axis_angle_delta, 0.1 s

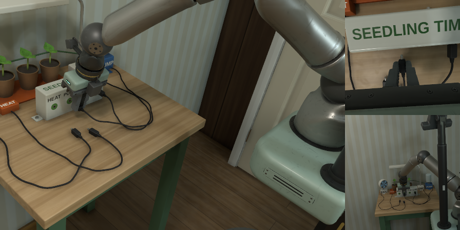R 564 404 828, 26 0 -97, 2 -100 0, 13. Camera -85 917 1390, 46 -69 -56, -74 -64 18

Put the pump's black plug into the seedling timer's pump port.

position: 0.3 0.0 0.0; rotation: 0.44 -0.90 -0.05 0.1; gripper: 0.0
